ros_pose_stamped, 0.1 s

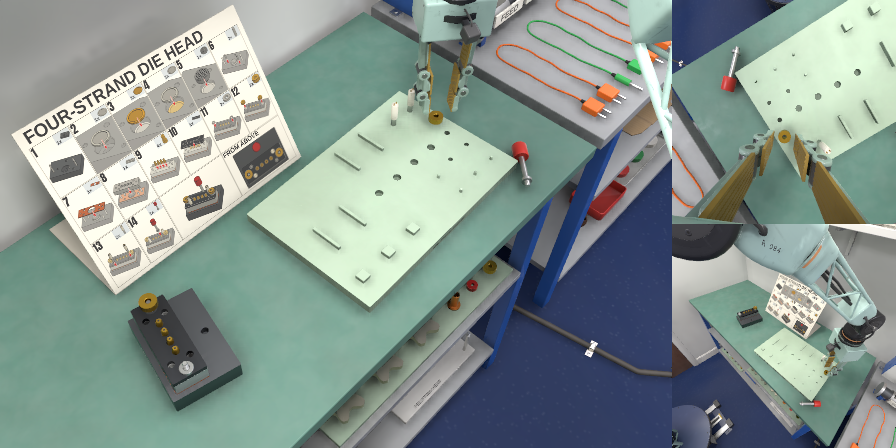R 869 -508 80, 0 0 -100, 61 79 0, 40. Camera 294 377 1041, 42 -44 -79, -72 -69 0
pose: {position: {x: 0.8695, y: -0.5078, z: 0.0802}, orientation: {x: 0.324, y: 0.946, z: -0.001, w: 0.001}}
gripper: {position: 0.0396}

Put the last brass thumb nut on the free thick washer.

pose: {position: {x: 0.8699, y: -0.5068, z: 0.0675}, orientation: {x: 0.324, y: 0.946, z: -0.001, w: 0.001}}
